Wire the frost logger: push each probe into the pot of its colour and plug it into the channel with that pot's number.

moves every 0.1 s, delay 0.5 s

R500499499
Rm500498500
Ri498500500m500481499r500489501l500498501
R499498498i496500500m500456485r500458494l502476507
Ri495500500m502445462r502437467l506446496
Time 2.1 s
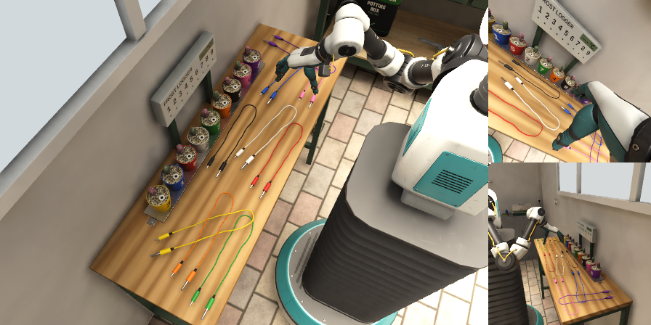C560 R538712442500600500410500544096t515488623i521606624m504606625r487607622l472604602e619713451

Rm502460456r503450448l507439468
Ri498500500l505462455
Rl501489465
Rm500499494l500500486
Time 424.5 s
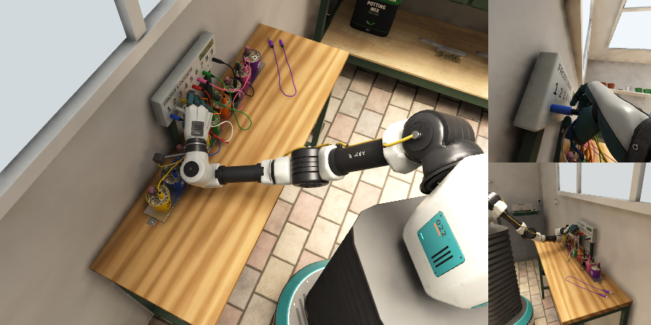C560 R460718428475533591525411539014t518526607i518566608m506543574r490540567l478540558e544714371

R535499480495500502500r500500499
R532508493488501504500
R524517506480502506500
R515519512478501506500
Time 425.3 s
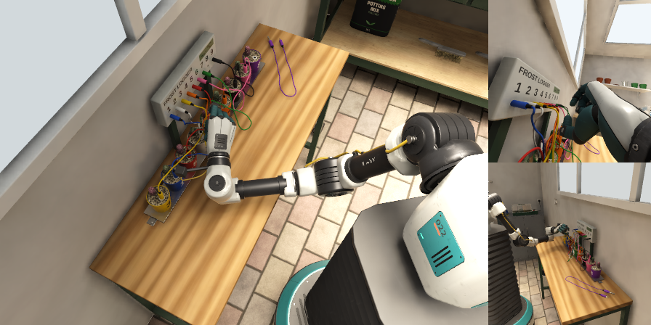C560 R477719417475544586529418550011t518528606i517566608m506543574r490540566l479539559e562724370

hold
hold
hold
hold
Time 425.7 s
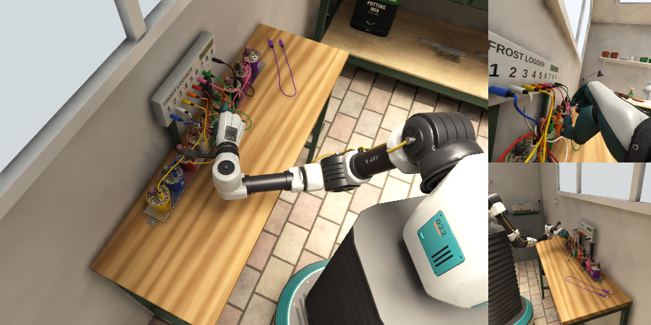C560 R481727422471562573535436569011t518529606i517566608m506543574r490540566l479539559e565724374

hold
B500499500
B499496498
B497491496
B495486494
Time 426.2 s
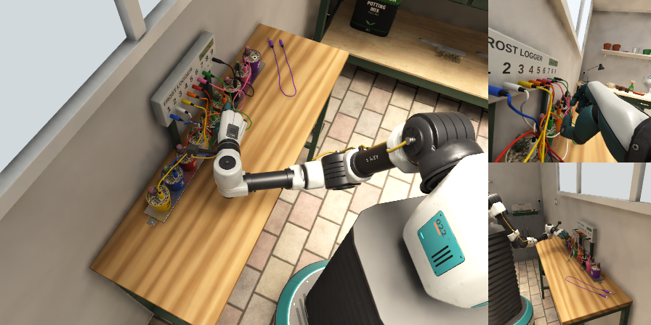C560 R481728422471565571536439570011t518529606i517566608m506543574r490540566l479539559e565724374

B493481493
B491477491
B490473489
B489470487
B487466486
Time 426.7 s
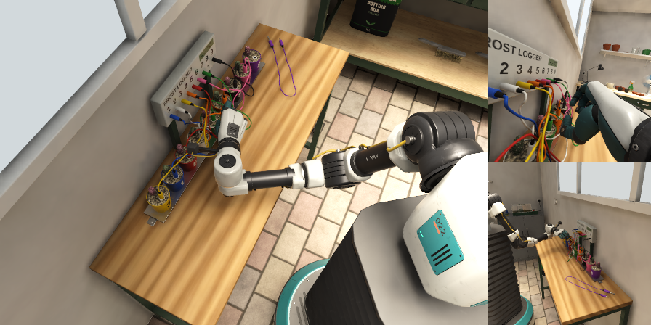C560 R482728425472564571537439570011t518529606i517566608m506543574r490540566l479539559e566724378

B486463485
B486461484
B485460484
B484458483
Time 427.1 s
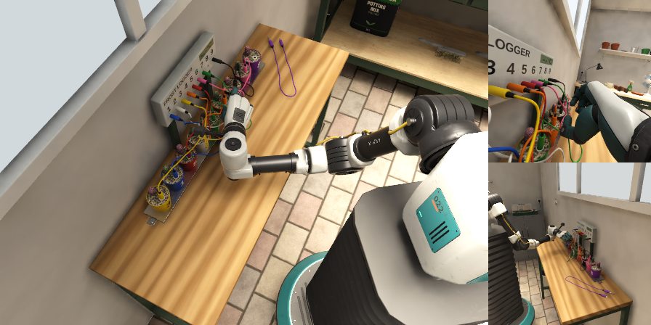C560 R488728441474565572539439569011t518529606i517566608m506543574r490540566l479539559e571724391

B484458483
B484457482
B484458483
B485459483
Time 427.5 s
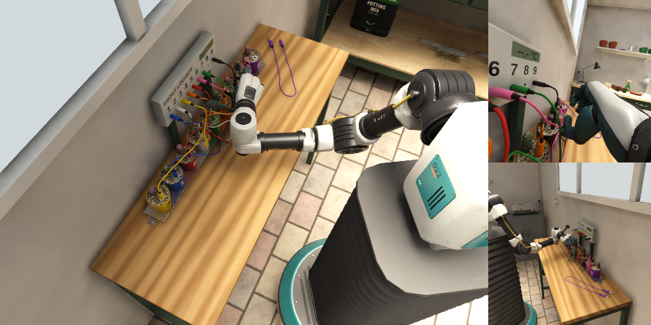C560 R498728463477565573542439567011t518529606i517566608m506543574r490540566l479539559e578724411

B485460483
B486462484
B487465486
B488468487
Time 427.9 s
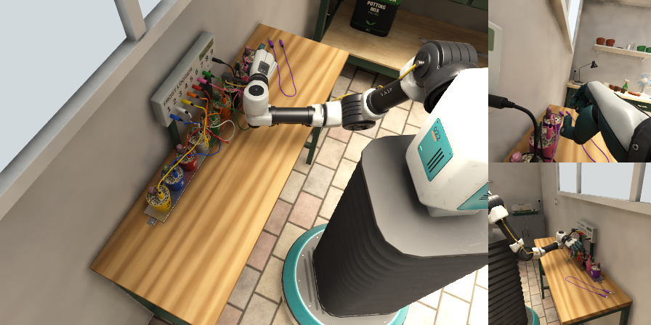C560 R510728488481565574546439565011t518529606i517566608m506543574r490540566l479539559e587724431

B489471488
B491475490
B492479492
B494484493
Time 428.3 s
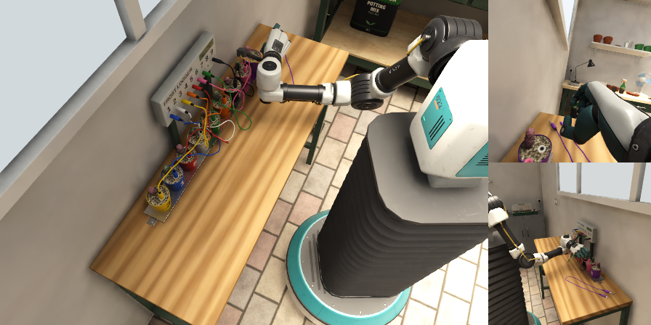C560 R522728511485565575549439562011t518529606i517566608m506543574r490540566l479539559e596724449

B496488495
B497493497
hold
hold
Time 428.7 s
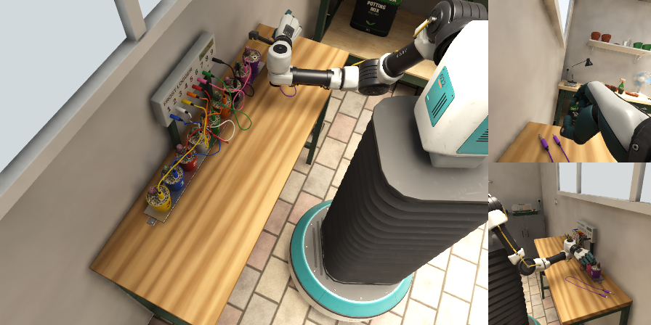C560 R532728526487565575551439561011t518529606i517566608m506543574r490540566l479539559e603724461

hold
hold
hold
hold
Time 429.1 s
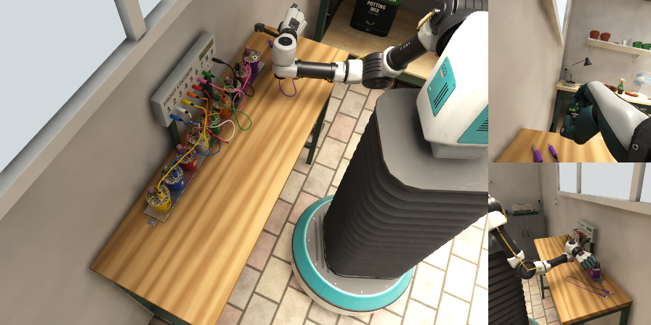C560 R536728532488565575552439560011t518529606i517566608m506543574r490540566l479539559e605724465

hold
hold
R500499499
R499505500496501502500
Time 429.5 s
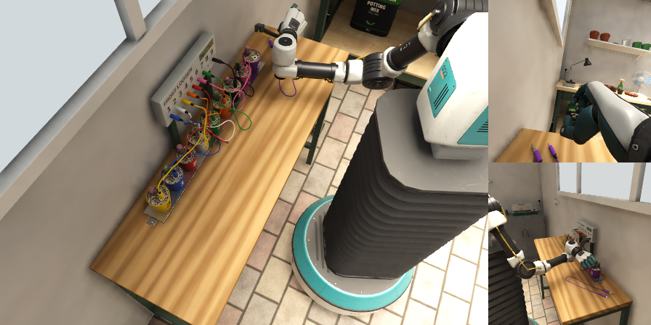C560 R535728531489565576552439560011t518529606i517566608m506543574r490540566l479539559e605724465

R497513501492501505500
R495521502487502508500
R494527503483503509500
R493533505480503511500
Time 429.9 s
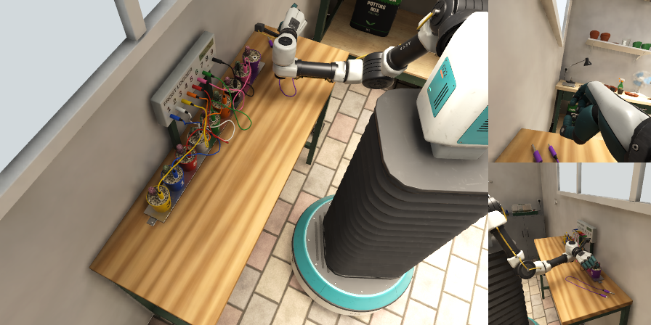C560 R535728531489565576552439560011t518529606i517566608m506543574r490540566l479539559e605724465

R492536505479503513500
R493535505479503513500
R493531504481503511500
R495524503485502508500
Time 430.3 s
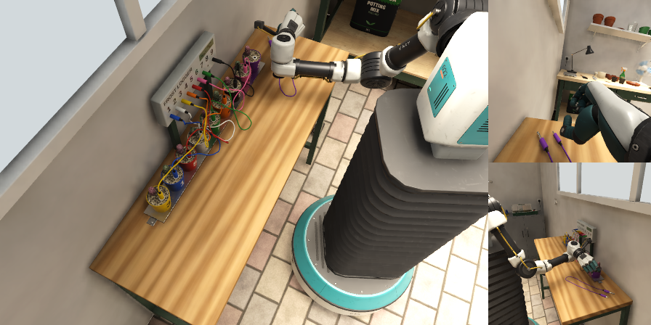C560 R533738532484576563559456568011t518529606i517566608m506543574r490540566l479539559e603723465

R497517501489502506500
R499508500494501503500
hold
R500498499
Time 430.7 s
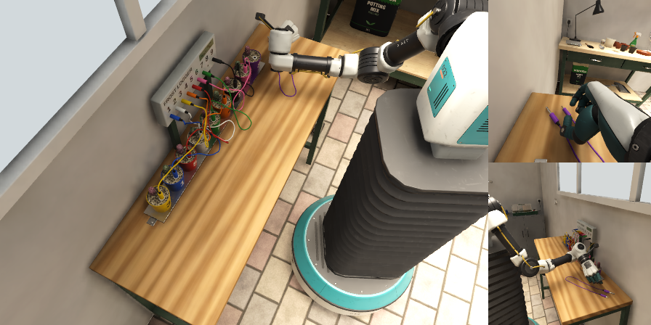C560 R529754534471587540567488573011t518529606i517566608m506543574r490540566l479539559e602721469

hold
R500498499500500500500
hold
R499500503500502500500
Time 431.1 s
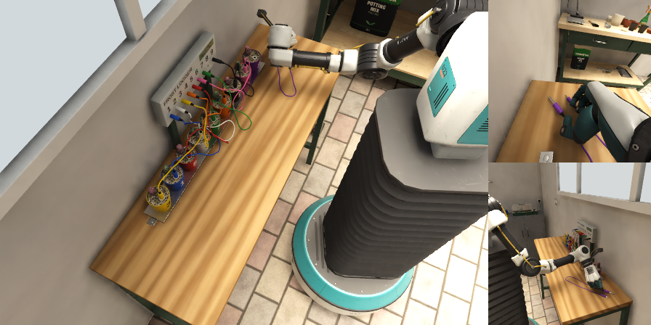C560 R528759534467589531569500573011t518529606i517566608m506543574r490540566l479539559e601720471

R495503509500505500500
R492506512500506500500
R492510511500506500500
R495512508500504500500
R499512505
R501511502
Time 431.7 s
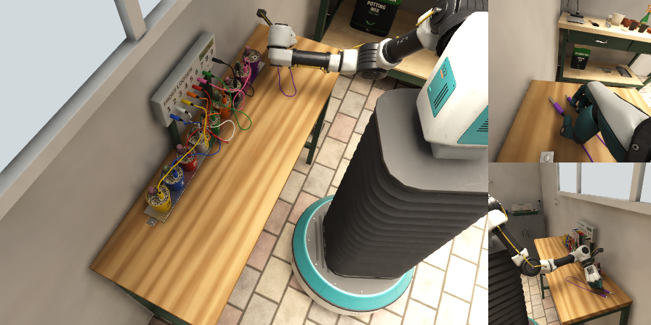C560 R528759536468589532570500571011t518529606i517566608m506543574r490540566l479539559e598719471

R501510500
R501506499
hold
R501505499
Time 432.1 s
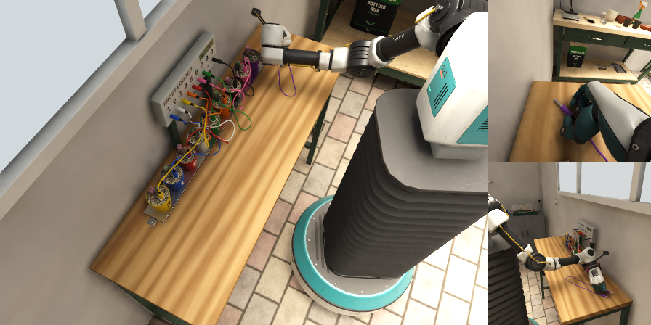C560 R525764540470589534575500566011t518529606i517566608m506543574r490540566l479539559e591716470

Rr500501500
hold
Rt500503500i501495500
Rt500504500
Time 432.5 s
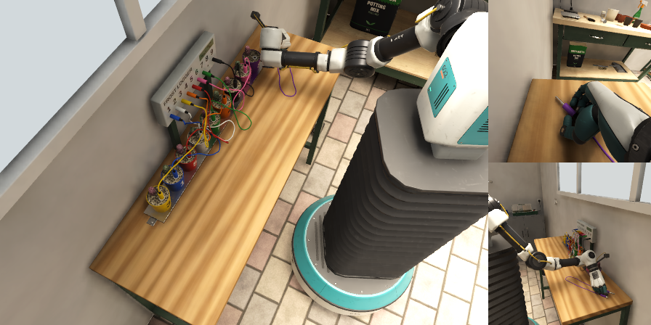C560 R525767541471589534575499566011t518529606i517566608m506543574r490540566l479539559e590716470

Rt500504500i501495500
Rt500503500i500495500
Ri500495500
Rt500501498i500497498
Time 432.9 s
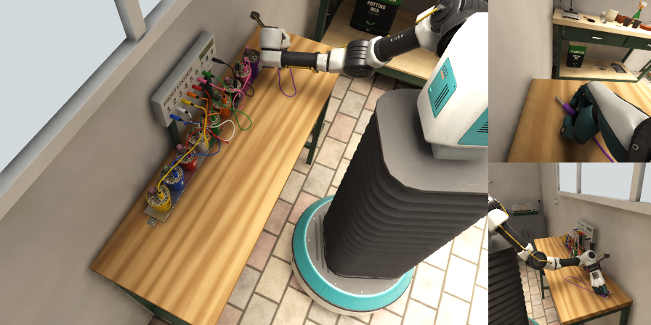C560 R525767541471589534575499566011t518529606i517565608m506543574r490540566l479539559e590716470

Rt501510494i502489493m500500497r500500498l500500498
Rt502519489i504483487r500500497
Rt503521488i504481487m500500497r500500497l501500497
Rt503521487i505479486m500500497r500500497
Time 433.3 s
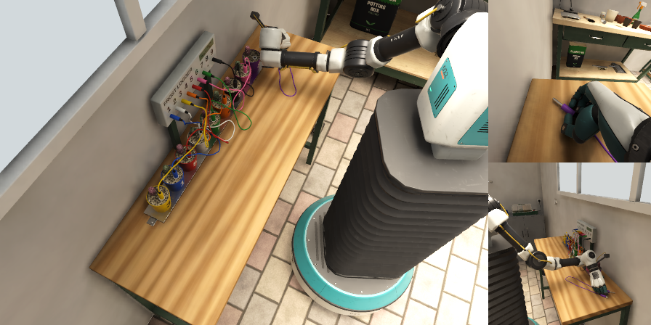C560 R525767541471589534575499566004t518533607i518560608m506543574r490540566l479539559e590716470

Rt503523486m501500497r500500497l501501498
Rm501500497r500500497l500500498
Rt503523485m500500497l500500498
Rm500500497r500501497l500500498
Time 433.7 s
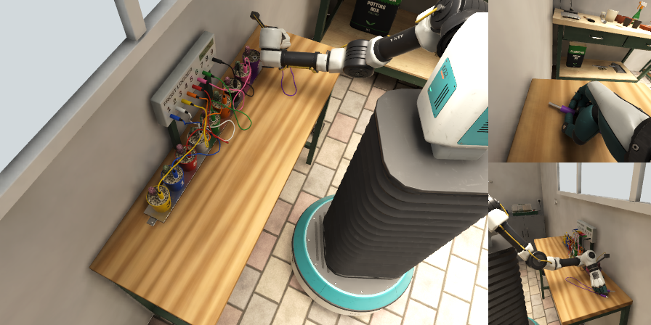C560 R525767541471589534575499566002t517534606i518558607m506543571r490540563l479539557e589716470

hold
Rm500501498l500501498
hold
R501498498m500501498r500501499
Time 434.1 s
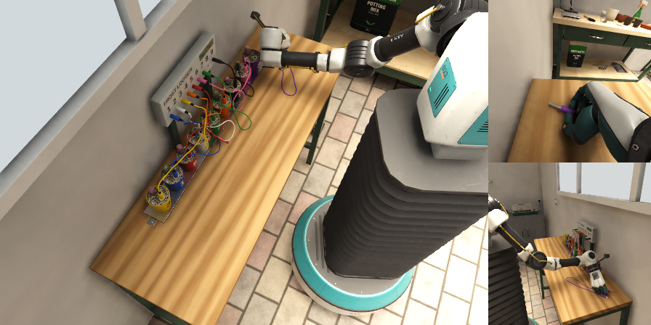C560 R525767541470589534575500566001t518534606i518558607m507543568r490540560l479540554e590716470

R501489499
R501481499
R501474498501499499500t502518489i504481487m500501499r499501499l500501499
R505475494503496496500t501514492i503485490m500501498r499501498
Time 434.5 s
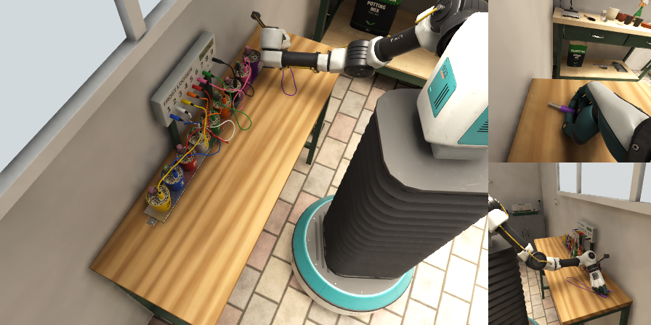C560 R525768541470589534575500566000t518535605i518558608m507544564r490541558l479541552e590716470

R508477489505491493500t501509495i503489493l500501499
R511479484508487489500t501510495i502488493r500501499
R514480480510484486500t501513493i500486491m500500501
R515481478511483484500t502516490i499485489r500501500
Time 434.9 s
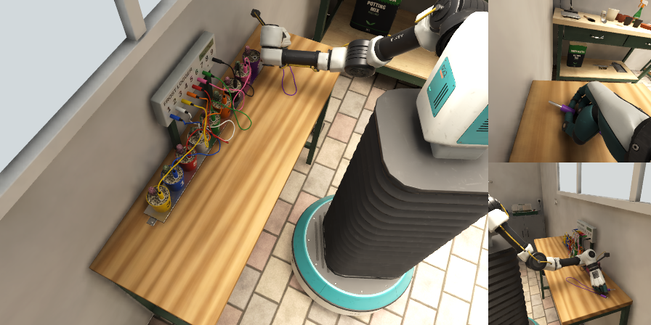C560 R525763541470589534575500566001t518535606i518558608m507544563r490541557l478541551e592716471

R515481478511482484500t503518489i500483488
R514481478511481484500t503520487i502481486
R513482478511480483500t503522486i504479485
R512483478511481483500i504479484
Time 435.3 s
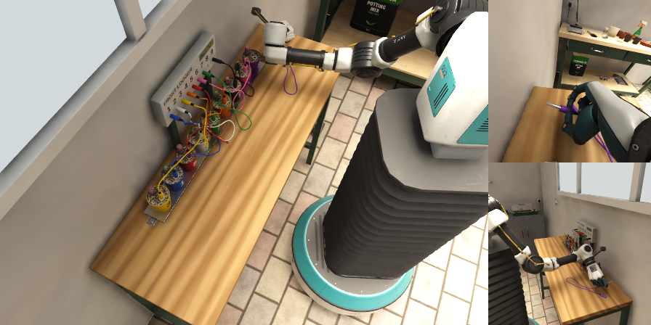C560 R528754536476589538564485576002t517535606i522557608m507545561r490542555l478542550e600720469

R510484479511481484500
R509484481511481484500i505479484
R507485481511481484500
R505485482511481483500
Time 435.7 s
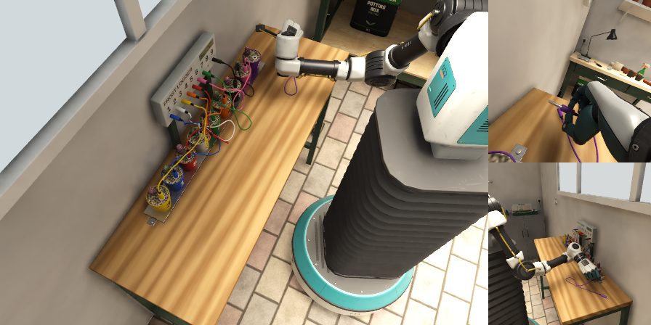C560 R535746528486587547535460585001t518535606i519557608m507545562r490543555l478542550e612725465

R504486483512481483500
R502487484512481484500
R500488485511481484500
R498489486511481484500
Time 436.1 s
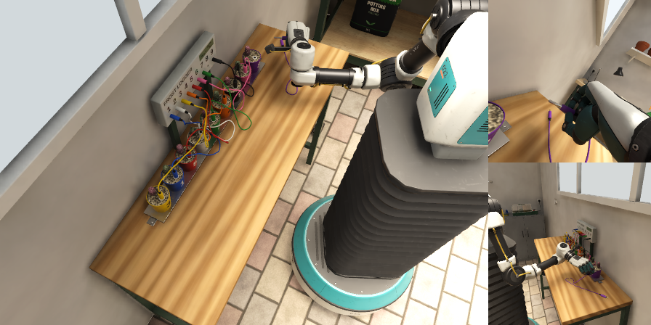C560 R539740520492581558499442582001t518535606i519557608m507545562r490543555l478542550e624727462

R496490487511481484500
R494490488511481483500
R492491489511481483500t503520487i505480485
R490492490511480483500t503516490i504483488
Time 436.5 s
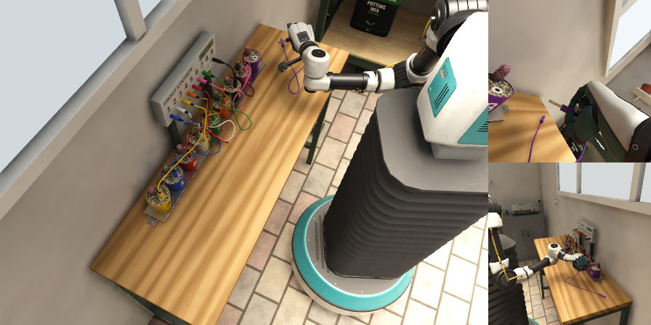C560 R541734513493572569463434565001t518535606i518557608m507545562r490543555l478542550e633727460

R488493491511481484500
R486493492511481484500t501512494i503487492
R485493492511481484500i503488492
R484493493511480483500t500509495i502490493
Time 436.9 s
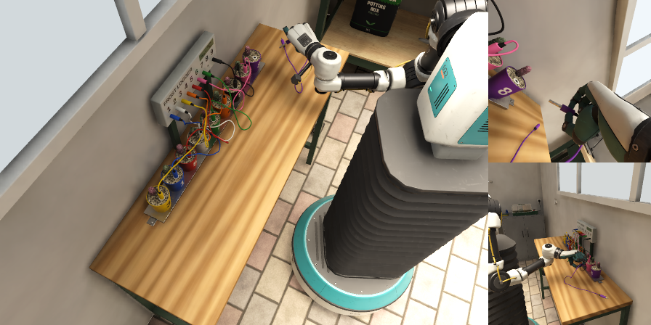C560 R539729508490562577432439540001t518535606i518557608m507545562r490543555l478542550e640726462

R483494494511481483500
R482495495511481483500t501512494i503487492
R481495495511481484500t501514492i503485490
R478496497511481484500t502517491i504484489
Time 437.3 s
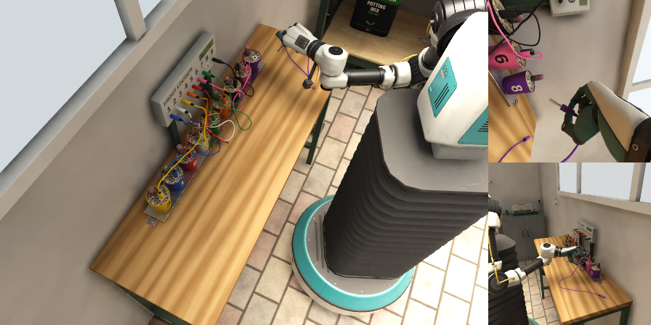C560 R534727505481553583412454509002t519535606i518557608m507545562r490543555l478542550e642723467

R473498501509483486500t502519489i504482487
R468503506507487488500t502521487i504480485
R464509511504493493500t502522486i505479484
R469515511
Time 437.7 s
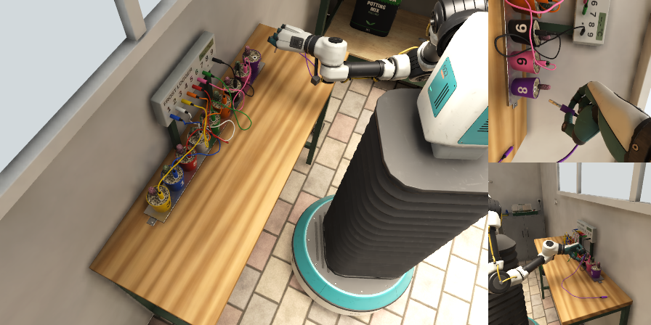C560 R526725503470545584405478478002t518535606i518557608m507545562r490543555l478542550e640721473

R481520507
R493519502
R499510500
hold
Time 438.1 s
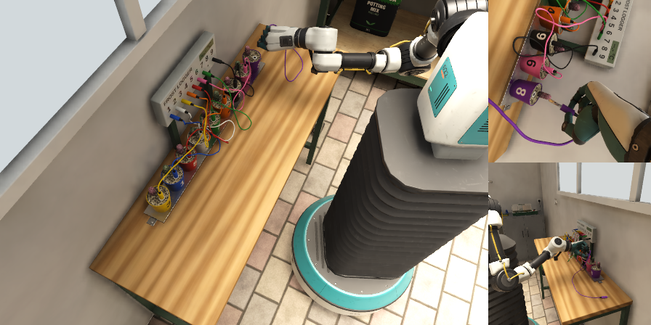C560 R514725505460542581410499456001t518535606i519557608m507545562r490543555l478542550e628722474

hold
hold
hold
hold
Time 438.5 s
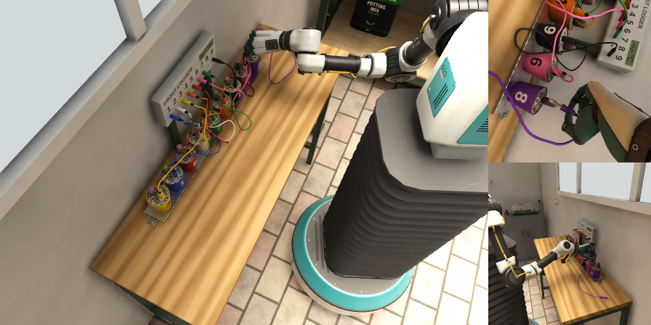C560 R507733508460542581410500456001t518535606i518557608m507545562r490543555l478542550e624724471

hold
hold
hold
hold
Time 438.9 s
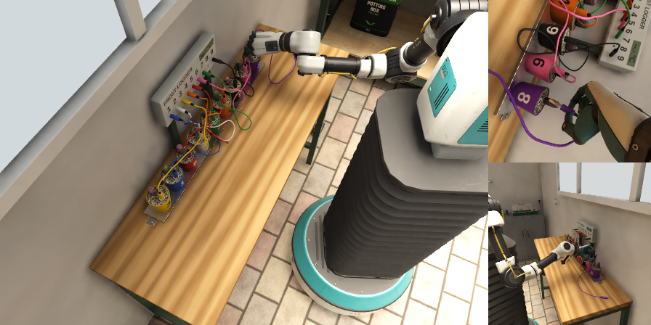C560 R507733508460542581410500456001t518535606i518557608m507545562r490543555l478542550e624724471

hold
R500499499503500501500
R500499500506500502500
R501500500510500502500
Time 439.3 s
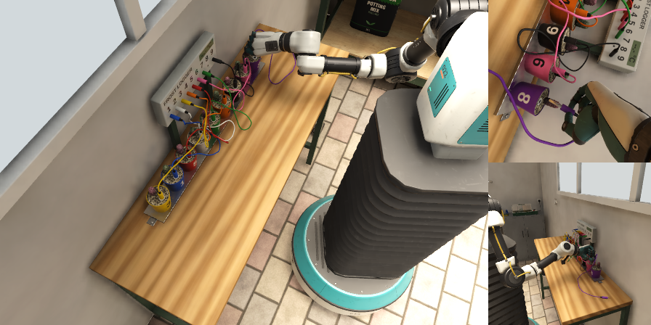C560 R507733508460542581410500456001t518535606i518557608m507545562r490543555l478542550e624724471

R501500500511500502500
R501503500510500503500
R501506500508500502500
R501509499505500501500
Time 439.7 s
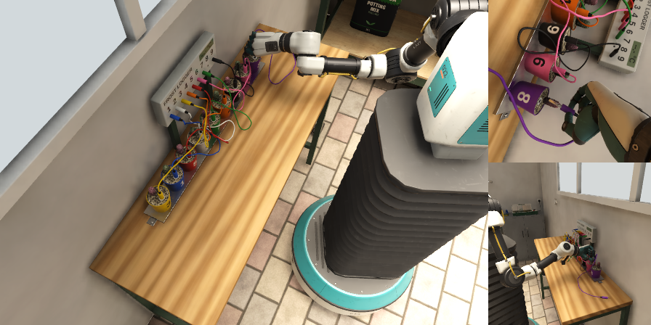C560 R507733508459537584410501456001t518535606i518557608m507545562r490543555l478542550e625724470

R500508499
R500508499501499500500
R500508499
R500508499
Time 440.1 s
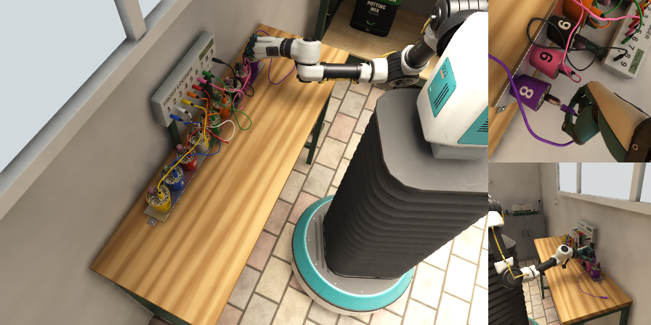C560 R507734509458525587410504456001t518535606i518557608m507545562r490543555l478542550e626725468

R500508499t503523485i505477484
R500505498
hold
hold
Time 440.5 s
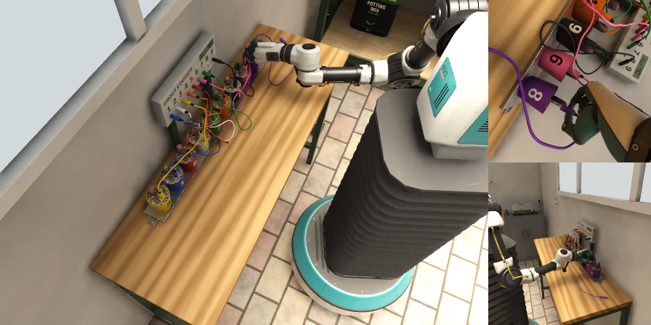C560 R507739509458523588411505456001t518535606i518557608m507545562r490543555l478542550e626725467

Rt503524484i505477482
hold
R500500499t504528480i507474478
R500503499t504528479i507473477
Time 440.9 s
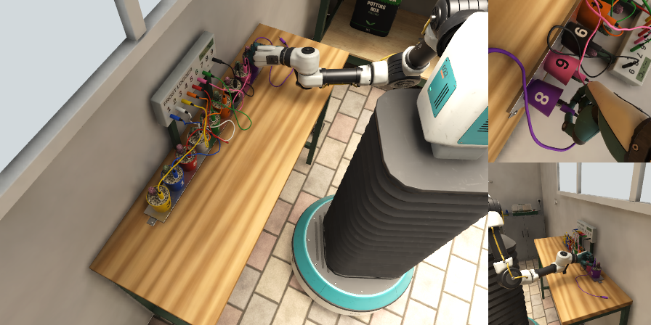C560 R507741509457523588411505455001t518535606i518557609m507545562r490543555l478542550e626725467

R500505499
R500507499
R500509499t504528478
R499510500
R499509500
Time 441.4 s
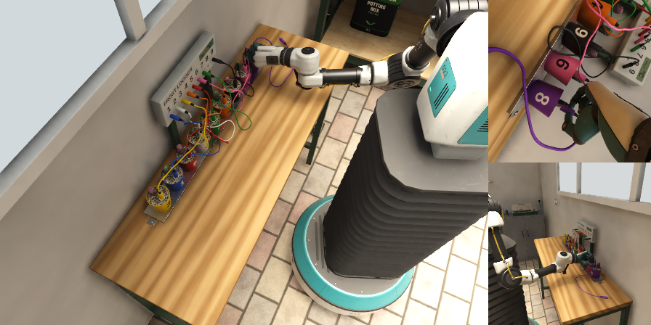C560 R507742509458523588411505456001t518535606i518557609m507545562r490543555l478542550e626725467

R500509499
R500511499
R500514499
R500515500
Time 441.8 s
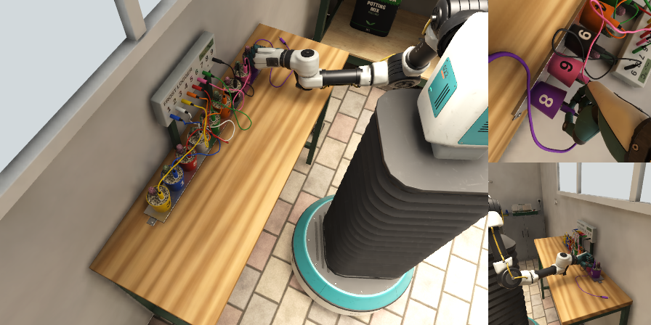C560 R507744509457523588411504455001t517536606i518557609m507545562r490543555l478542550e626725467

hold
hold
hold
R500506500500500499500t505517490i504482489
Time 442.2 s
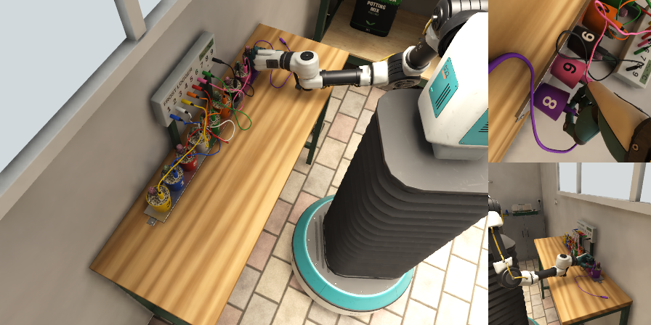C560 R507745509457522588411504455000t515536606i518557609m507545562r490543555l478542550e626725467

R500500500500500500500t501502499i501498499
R500499500t500498500i500502500
Rt500496500i500504500
Rt501492500i499508499m500499502r500499502l500499501
